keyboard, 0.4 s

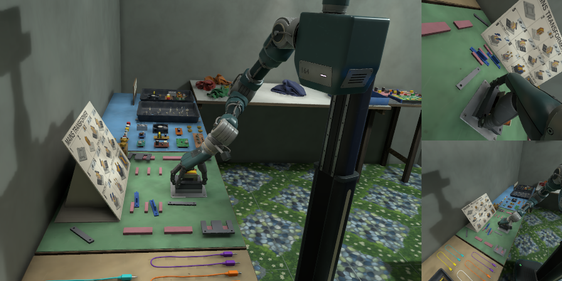R -30 597 1146, -3 98 20, -97 1 -24, 87, tips 15 -3 125, 23 96 127, 6 104 125, -10 43 56, -22 42 51. Base. Camera 644, 2 35 93, 100 -7 0

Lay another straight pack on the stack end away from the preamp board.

> f4 w2 k1 x15
